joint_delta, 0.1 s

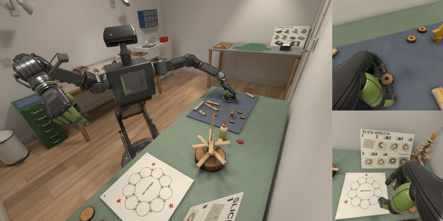R joints -20 130 29 87 139 -52 21, 519 -298 379, 1 43 -90, 100 -1 1, 18, tips 15 23 124, 15 70 125, 6 43 75, -10 40 66, -21 39 60. L joints 103 109 -125 77 134 -34 -21, 321 643 6, 23 -40 -89, -87 -49 -1, 15, tips 17 -24 106, 17 -66 108, 6 -43 71, -10 -41 63, -21 -39 57. Torso joints 319. Base. Camera 1044 -236 671, -76 35 -55, 47 88 -9

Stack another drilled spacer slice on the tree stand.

R500500500500500500500499t500500500i500500500l500500500 L486504523507489494513499t499499500i500502500m500500500r500500500l500500499 B500500500
